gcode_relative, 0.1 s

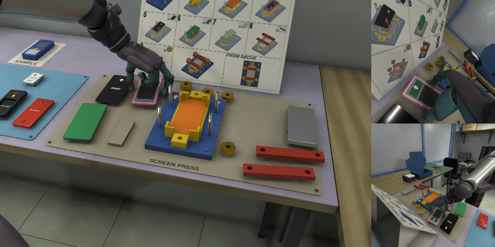R 595 260 23, 1 -1 -100, 62 -78 2, 72, tips 15 3 125, 24 90 126, 6 90 125, -10 40 66, -22 39 60. Camera 105 -317 503, 58 53 -62, 68 -73 2

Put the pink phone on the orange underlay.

G91 G1 X-0.5 Y0.5 Z-1.2 A0.0 B0.0 C0.2 S60.2
M100 (thumb) 0.0 5.4 0.0
M100 (index) 0.0 -5.6 0.0
M100 (middle) 0.0 -5.5 0.0
